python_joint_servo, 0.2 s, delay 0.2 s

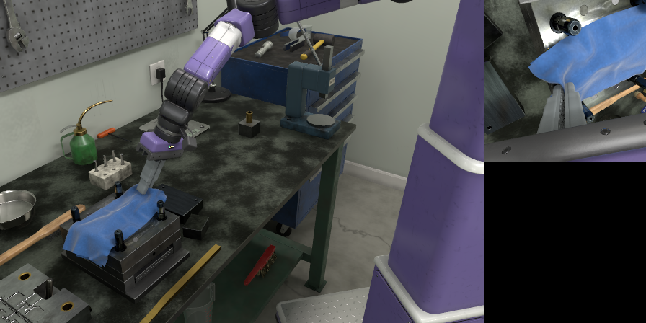R joints -81 78 -104 62 -118 58 -66, 89 706 150, -2 43 -90, -65 68 34, 3. Torso joints 608. Camera -808 672 734, 84 -19 -51, -22 -98 1
arm.servo_j([-1.407, 1.365, -1.809, 1.074, -2.054, 1.010, -1.158])
arm.gripper.move(0.003)
torso.move(0.608)

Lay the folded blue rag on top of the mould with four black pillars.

arm.servo_j([-1.408, 1.365, -1.808, 1.073, -2.052, 1.011, -1.159])
arm.gripper.move(0.043)
